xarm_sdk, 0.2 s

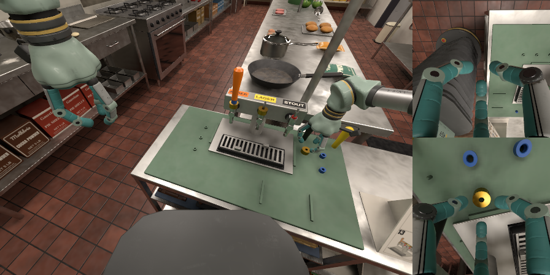R 532 -416 868, 0 0 -100, -41 91 0, 44, tips 0 -30 147, 26 15 146, -26 15 146. L 375 229 1146, 0 0 -100, 98 17 0, 28, tips 0 22 147, 19 -11 146, -19 -11 146. Base. Head 0 48. Camera 105 0 1381, 67 0 -74, 0 -100 0
right.set_servo_cartesian([532.2, -416.1, 868.3, -179.9, 0.2, -155.8])
right.set_gripper_position(266)
right.move_thumb(0.0, -30.2, 146.7)
right.move_index(26.2, 15.1, 146.1)
right.move_middle(-26.0, 15.4, 146.2)
left.set_servo_cartesian([375.4, 228.9, 1146.4, -179.8, -0.3, 100.0])
left.set_gripper_position(165)
left.move_thumb(0.0, 22.0, 146.7)
left.move_index(18.9, -10.8, 146.3)
left.move_middle(-18.8, -10.8, 146.5)
base.move(0.0, 0.0, 0.0)
head.move(0.1, 47.9)

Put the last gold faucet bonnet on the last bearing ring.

right.set_servo_cartesian([530.8, -416.6, 850.4, -180.0, 0.2, -155.3])
right.set_gripper_position(268)
right.move_index(26.4, 15.0, 146.1)
right.move_middle(-26.2, 16.2, 146.2)
left.set_servo_cartesian([375.6, 228.8, 1146.4, -179.8, -0.2, 100.0])
left.set_gripper_position(164)
left.move_thumb(0.0, 22.0, 146.6)
left.move_index(18.2, -10.4, 146.3)
left.move_middle(-18.8, -10.9, 146.4)
